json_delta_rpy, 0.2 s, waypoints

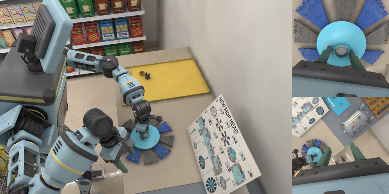R 437 -423 357, 32 -14 -94, -39 -92 0, 60. L 505 -104 50, 1 0 -100, -41 -91 0, 57. Base. Camera 507 -802 1073, 2 69 -73, 100 -8 -5

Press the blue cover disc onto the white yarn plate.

{"right": {"position": {"x": 0.0, "y": -0.2, "z": -0.5}}, "left": {"position": {"x": 0.0, "y": 0.9, "z": 1.0}, "rotation": {"roll": 0.3, "pitch": 0.0, "yaw": 0.0}}, "base": {"forward": 0.1, "left": 0.1, "turn_left": 0.0}}
